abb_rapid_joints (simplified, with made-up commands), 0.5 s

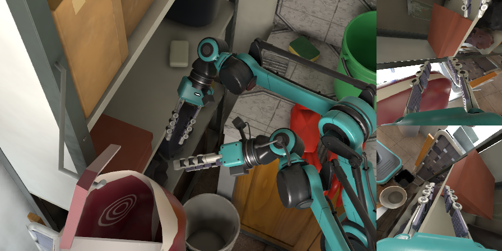R joints 21 28 111 45 100 44, 591 -204 104, 9 71 -69, 86 30 42, 25. L joints -53 4 108 -60 77 12, 500 -84 217, 80 33 -49, -30 -49 -82, 46. Torso joints 176. Camera 265 425 1393, 21 -45 -87, -90 -43 1
T_ROB_R: MoveAbsJ [21.1,28.5,111.4,45.1,99.8,44.4], v10, fine, tool0;
T_ROB_R: g_MoveTo 24.7;
T_ROB_L: MoveAbsJ [-52.8,3.6,107.9,-59.6,76.9,12.5], v10, fine, tool0;
T_ROB_L: g_MoveTo 46.2;
Set_torso [175.6];

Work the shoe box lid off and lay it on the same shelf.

T_ROB_R: MoveAbsJ [24.7,29.1,122.2,58.5,94.9,63.0], v150, fine, tool0;
T_ROB_L: MoveAbsJ [-50.3,15.9,133.4,-76.3,62.9,3.6], v300, fine, tool0;
